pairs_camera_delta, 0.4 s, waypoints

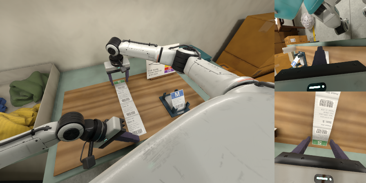R -116 -67 666, -6 51 86, -94 26 -23, 88. L -6 204 433, 67 42 61, -70 63 34, 0. Camera 502, 0 -66 -76

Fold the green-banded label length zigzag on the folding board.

R: position x=+0 y=+12 z=+13 rotation rx=+0.5 ry=+0.0 rz=+0.1 | L: position x=-1 y=+10 z=+14 grip=+1
